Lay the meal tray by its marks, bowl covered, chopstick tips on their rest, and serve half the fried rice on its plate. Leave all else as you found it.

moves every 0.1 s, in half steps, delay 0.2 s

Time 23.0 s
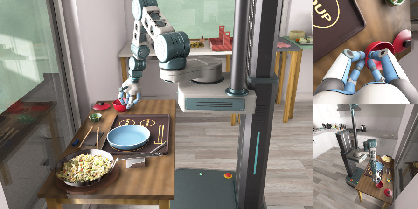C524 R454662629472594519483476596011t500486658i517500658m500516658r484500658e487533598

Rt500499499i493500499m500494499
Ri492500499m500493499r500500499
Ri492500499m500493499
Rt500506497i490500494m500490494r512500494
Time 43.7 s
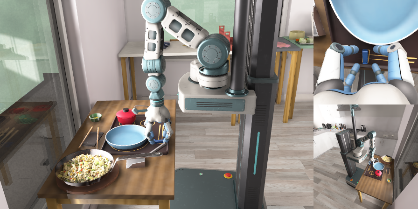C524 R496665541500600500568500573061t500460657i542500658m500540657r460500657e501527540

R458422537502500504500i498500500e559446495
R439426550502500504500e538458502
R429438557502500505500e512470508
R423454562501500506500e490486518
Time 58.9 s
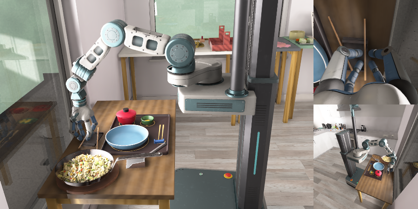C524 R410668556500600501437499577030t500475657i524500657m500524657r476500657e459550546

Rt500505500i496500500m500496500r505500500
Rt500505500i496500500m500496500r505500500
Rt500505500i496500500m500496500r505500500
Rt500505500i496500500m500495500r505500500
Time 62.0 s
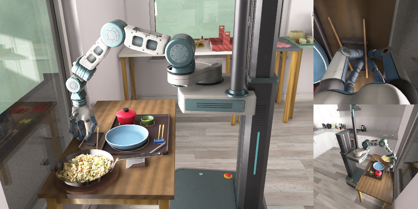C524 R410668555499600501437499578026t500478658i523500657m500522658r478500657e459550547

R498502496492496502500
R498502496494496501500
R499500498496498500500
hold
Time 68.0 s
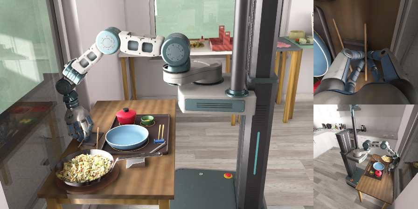C524 R409669554516599499435511575014t500484657i517500658m500516658r482500658e453557548

Rt500502499i497500498m500496498r504500498
R500502500t500506497i491500495m500490494r509500495
Rt500510495i487500492m500484491r514500491
Rt500510495i486500492m500484491r515500491
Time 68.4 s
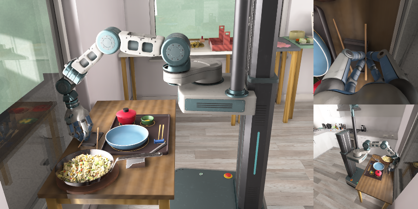C524 R409669554516599499435511575010t500485657i515500658m500514658r485500658e453557548

hold
Rr513500493
hold
Rr512500494
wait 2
R500490500
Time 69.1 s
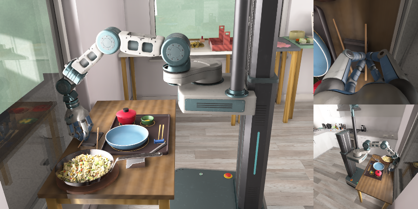C524 R409669554516599499435511575006t500487656i513500657m500513657r488500656e453557548

R500478500
R502468499t500505498i492500496m500491495r509500495
R500460500t500505497i491500495m500489494r510500494
R500462500t500500502i500500502m500504502r496500502
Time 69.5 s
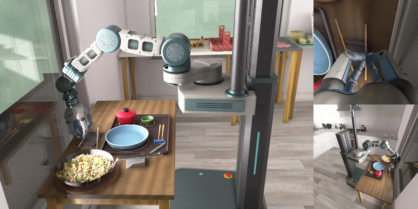C524 R409666554516599499435511575001t500490655i510500655m500510656r490500655e453555548

R500474500t500501502
R500486500i499500502
Rt500505500i496500500
Rt500506499i494500500
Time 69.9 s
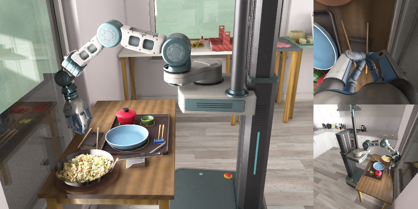C524 R409659554516599499435511575005t500489658i512500657m500513657r487500657e455550548

Rt500503498i496500498m500497499r503500499
Rt500507496i490500495m500490496r510500496
Rt500511493i484500490m500484492r515500492
Rt500512494i486500494m500485492r514500494
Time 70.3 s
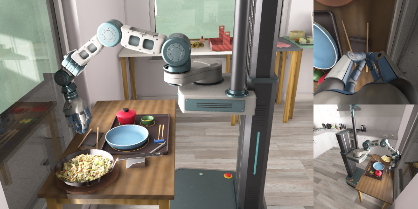C524 R409659554516599499435511575004t500490659i511500659m500513657r487500657e455550548

Rt500497501i504500502m500501500r495500502
Rt500470508i551500508m500534509r451500509
Rt500437506i591500496m500565506r408500496
Rt500429499i602500479m500566503r405500486
Rt500448494i573500473m500553495r430500476
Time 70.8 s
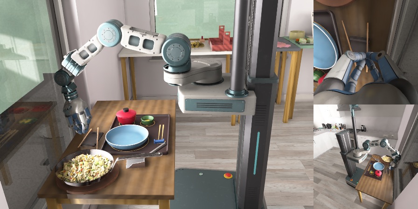C524 R409659554516599499435511575013t500484660i519500662m500516659r480500660e455550548

Rt500473493i536500478m500533492r469500483
Rt500487496r486500490
Ri507500494r492500493
Rt500504499m500496499r492500493
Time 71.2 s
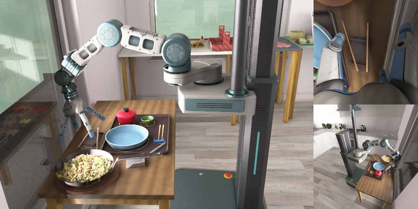C524 R409659554516599499435511575153t500412660i617500644m500585661r386500647e455550548

R500500500500496500500t500511499m500489499
R500500500498492501500
R501500502497490499500t500510499m500490499
R501500502497490499500t500511500m500489500
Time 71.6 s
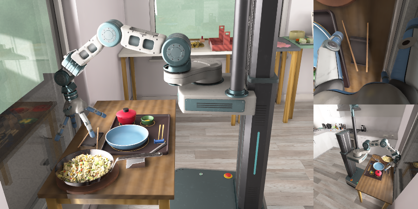C524 R409659554516599499434511574155t500413658i624500638m500587658r377500639e455550548

R500500500497490499500t500512500m500488500
R500500500498490501500t500512500m500488500
R499500503498490501500t500512500m500488500
R501500502498490501500t500512500m500488500
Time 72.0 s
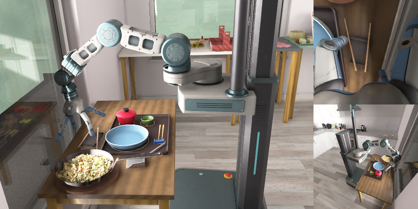C524 R409659554516599499429513569128t500427658i624500638m500574658r376500638e455550548

R501500502499490498500t500512500m500488500
R500500500499490498500t500512500m500488500
R500502500497490499500t500512500m500488500
R501502502498490501500t500512500m500488500
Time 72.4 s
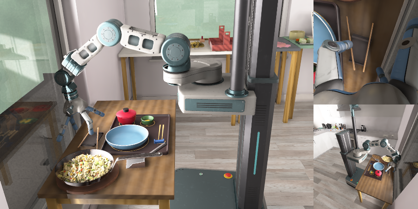C524 R409659554516599499424513564100t500442658i624500638m500561657r376500638e454550548

R501500502498490501500t500512500m500488500
R500500500497490499500t500512500m500488500
R500500500497490499500t500512500m500488500
R499500503498490501500t500512500m500488500
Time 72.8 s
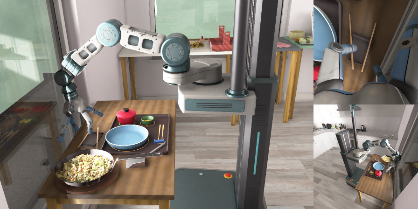C524 R409659555517599499420514558072t500456658i624500638m500547658r376500638e454550549

R501500502498492501500t500512500m500488500
R501500502499492498500t500511500m500488500
R498500501499490498500t500506500m500488500
R498500501498490501500t500504500m500494500
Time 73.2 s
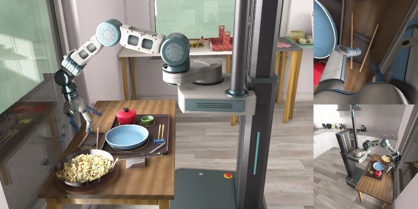C524 R409659555517599498416515552043t500471658i624500638m500533658r376500638e454550549

R501500502498490501500m500499499
R501500502497490499500t500505498i498500501m500495497r502500502
R500500500497490499500t500501500i499500500m500498500r499500500
R500502500498490501500t500499500i500500499
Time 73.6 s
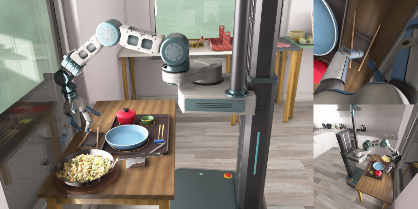C524 R409659555517599498412516545026t500478658i624500638m500524658r376500638e454550549

R500500500498490501500i501500499
R501500502497490499500t500499500i500500501
R501500502497490499500
R501500502500490500500i501500500
